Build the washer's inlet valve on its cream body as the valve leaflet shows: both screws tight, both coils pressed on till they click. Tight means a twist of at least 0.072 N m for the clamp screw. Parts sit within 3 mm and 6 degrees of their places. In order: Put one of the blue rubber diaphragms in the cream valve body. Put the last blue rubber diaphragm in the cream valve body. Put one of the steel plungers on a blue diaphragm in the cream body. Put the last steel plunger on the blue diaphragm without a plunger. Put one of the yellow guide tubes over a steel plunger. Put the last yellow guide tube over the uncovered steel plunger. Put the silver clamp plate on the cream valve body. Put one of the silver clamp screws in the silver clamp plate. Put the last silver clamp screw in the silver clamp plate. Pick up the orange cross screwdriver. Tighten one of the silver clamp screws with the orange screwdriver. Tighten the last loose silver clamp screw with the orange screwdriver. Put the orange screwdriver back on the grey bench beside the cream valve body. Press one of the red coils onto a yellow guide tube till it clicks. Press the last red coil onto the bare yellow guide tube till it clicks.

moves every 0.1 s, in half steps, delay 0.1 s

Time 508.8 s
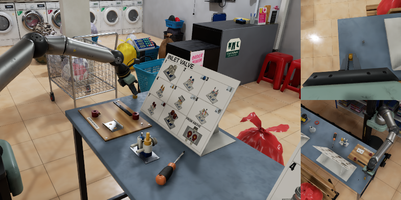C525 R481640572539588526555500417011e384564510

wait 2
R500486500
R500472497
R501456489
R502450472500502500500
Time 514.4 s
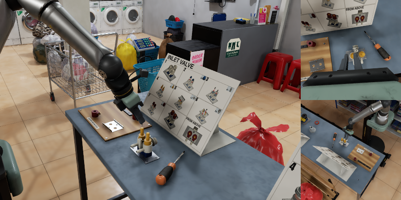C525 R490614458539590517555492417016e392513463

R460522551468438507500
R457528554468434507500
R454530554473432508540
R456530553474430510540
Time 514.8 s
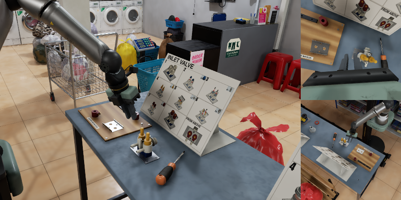C525 R480620470527596512588481457030e389514468

R457528554475430511540
R457528554479430513524
R456528553482430513500
R456528553485430513500
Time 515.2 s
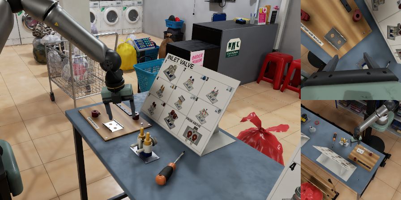C525 R470626482513599506598486513080e389517472

R456528553486430515500
R463530546489438515500
R469534538492450512500
R482532522498472507500
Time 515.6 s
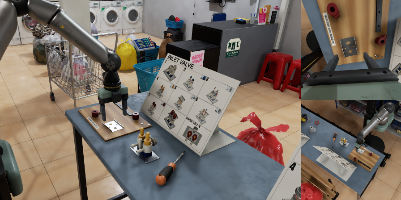C525 R462633492501600500582499557080e391520476

R494528505500492503500
R500516500
R501504501500500500500
R500500500
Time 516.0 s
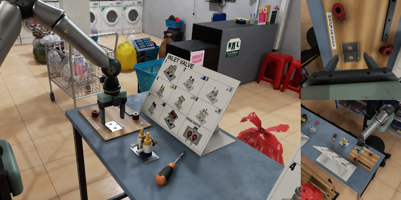C525 R461637493500600500579500561080e392522478

hold
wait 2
R500506500500500500488
R500514500
R499522501
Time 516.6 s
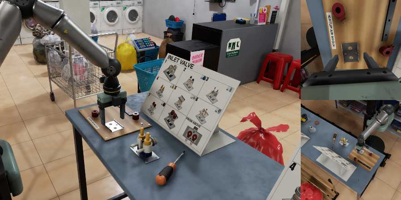C525 R461638493500600500579500561068e393523478

R499526501
R499522499
R499514499
R500506500
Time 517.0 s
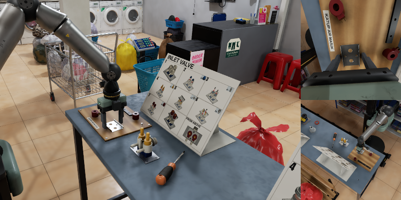C525 R461643493500600500579500561068e394525480

hold
R500500500500500500460
R500500500500500500460
R500500500500500500460
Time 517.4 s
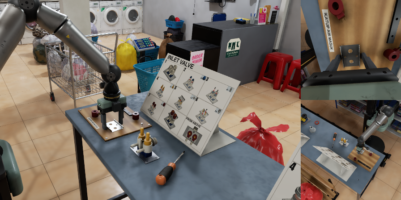C525 R461644493500600500579500561055e395525480

R500500500500500500490
R500500500500500500490
R500500500500500500490
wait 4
R500488500
R501474499
R505456493
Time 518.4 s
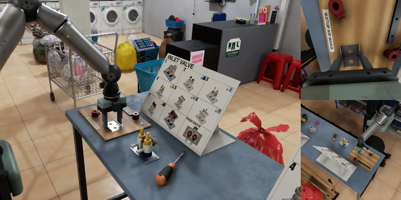C525 R461642493500600500579500561055e393524479

R511444485
R528446465500502500500
R544454447
R554458434500504500500
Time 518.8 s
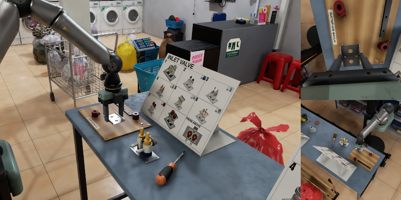C525 R465631487500600500580500560055e394519473

R555460430
R555462430500502500500
R557462428500504500500
R557460428
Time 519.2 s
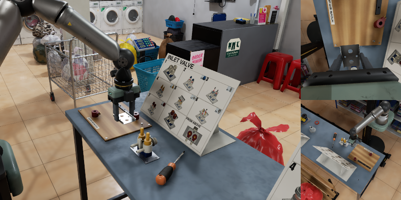C525 R476623474500600500581500558055e398518468

R555460430500502500500
R554464431500504500500
R551472436
R538490453500502500500
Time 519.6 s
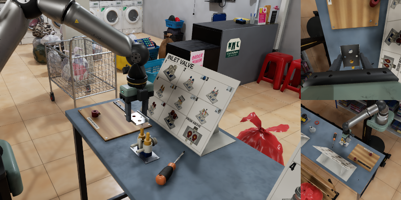C525 R489614458500600501583500556055e406519462

R525508467
R512526484
R504534496
R500528500
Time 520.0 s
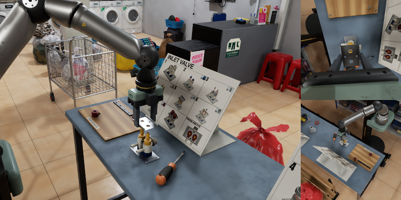C525 R495615450500600501583500556055e412522460

R500518500
hold
hold
hold
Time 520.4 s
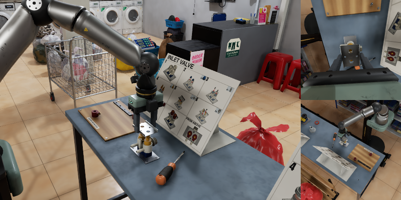C525 R495620450500600500583500556055e414524461

hold
R500504500
R500510500
R500516500
R500520500
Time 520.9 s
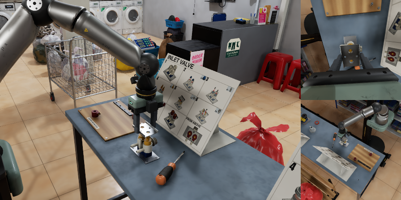C525 R495621450500600501583500556055e414524461

R500522500
R500522500
R499520501
R499516501
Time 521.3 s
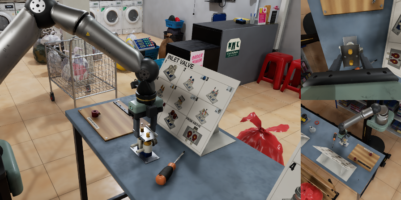C525 R495626450500600500583500556055e416526462

R500510500
R500506500
hold
R500502500
